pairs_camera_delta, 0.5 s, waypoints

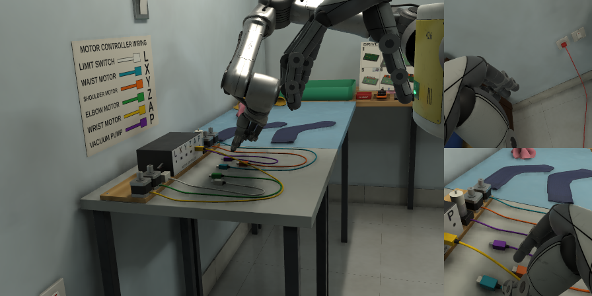R 42 -10 1333, -42 82 39, 35 -25 90, 15, tips 15 29 134, 16 73 135, 7 47 80, -11 43 71. L 145 -63 536, 6 97 25, 99 -3 -14, 104, tips 9 10 133, 25 -112 135, 7 -113 135, -11 -113 131. Base. Camera 403, -6 -97 -25

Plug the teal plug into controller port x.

R: position x=-32 y=+39 z=+24 rotation rx=+0.2 ry=+0.6 rz=+0.0 grip=-1 thumb thumb_x=+0 thumb_y=+0 thumb_z=+0 index index_x=+0 index_y=+0 index_z=+0 middle middle_x=+0 middle_y=+0 middle_z=+0 ring ring_x=+0 ring_y=+0 ring_z=+0 | L: position x=+0 y=+0 z=+0 rotation rx=-0.1 ry=+0.0 rz=+0.1
